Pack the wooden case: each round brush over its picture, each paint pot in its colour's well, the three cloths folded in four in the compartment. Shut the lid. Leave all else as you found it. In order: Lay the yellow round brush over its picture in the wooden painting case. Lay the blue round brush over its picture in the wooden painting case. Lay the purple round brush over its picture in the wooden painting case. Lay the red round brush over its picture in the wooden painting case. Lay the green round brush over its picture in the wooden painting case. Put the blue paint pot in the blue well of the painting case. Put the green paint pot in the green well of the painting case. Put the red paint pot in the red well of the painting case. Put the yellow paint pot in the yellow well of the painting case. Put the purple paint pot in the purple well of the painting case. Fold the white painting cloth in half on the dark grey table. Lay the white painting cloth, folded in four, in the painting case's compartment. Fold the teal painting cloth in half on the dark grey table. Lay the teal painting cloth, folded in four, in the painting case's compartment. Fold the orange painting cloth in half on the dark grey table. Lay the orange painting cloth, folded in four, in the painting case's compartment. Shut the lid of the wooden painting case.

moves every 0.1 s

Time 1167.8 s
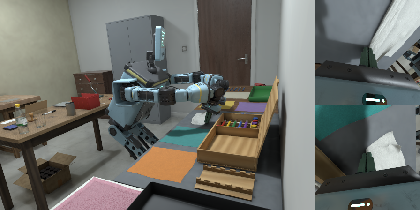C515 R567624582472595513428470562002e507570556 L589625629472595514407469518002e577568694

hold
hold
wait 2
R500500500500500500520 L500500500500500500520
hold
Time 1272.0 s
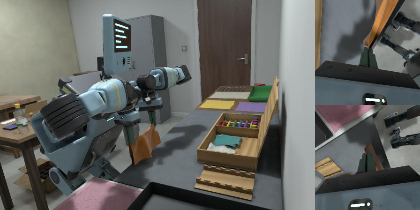C515 R464594459507600496425508566003e436540388 L486594506507600497403508523002e530543568

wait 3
R500501500501500501500 L501501499500500501500
R501503499501500502500 L501503499501500503500
R503506499502500505500 L503506499502500505500
R504508499504500508500 L504508499503500508500
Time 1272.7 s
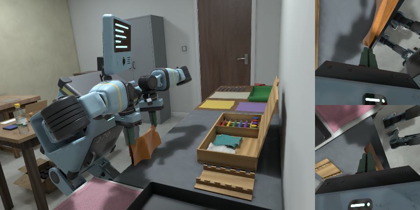C515 R465595458504600498425504566003e436542387 L487596505503600498403504523002e531545568

R505508498505500509500 L505509498504500509500
R505508497504500509500 L506509497504500509500
R507509496504500509500e503509499 L507508497504500508500e502510501
R509509496504500509500 L509509496504500508500e503511501
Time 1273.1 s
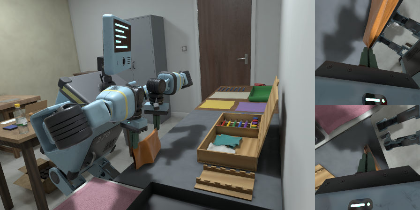C515 R467599457492600504425491566003e437548386 L489599504491600504403491522002e533551569

R511507495503500507500 L511508495503500508500e503512501
R512507495503500506500 L513507495503500507500
R513506495502500505500 L514505494502500505500
R514505494502500505500 L514505494502500504500
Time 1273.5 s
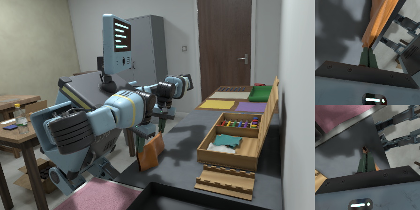C515 R473602455480597510427478565003e439552386 L495602501479597509405478522002e534556568

R515502493 L514503494502500503500
R515502493501500502500 L514502493
R515502494 L515501493500500501500
R515502494500500501500 L515501494501500501500
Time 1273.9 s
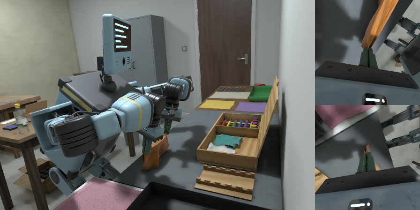C515 R479603451476596512428474564003e441554387 L501603498476596511406474521002e534558566

R515501493500500501500 L515502494501500502500
R515501493501500502500 L515502493
R515501493501500502500 L515502493501500501500
R515502494 L515501494501500501500
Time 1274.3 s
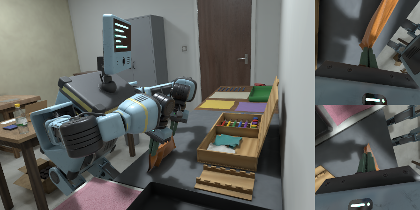C515 R486604448474596513428472564003e444555388 L508604495474596513406472521002e534559564

R511501496500500501500 L511501495
R506500497 L507500497
R503500499 L503500499500500500500
hold
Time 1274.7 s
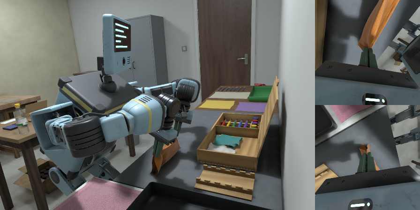C515 R489604447473595513429471564003e445556389 L511604493473595513407471521002e534560563

R500500500
hold
hold
hold
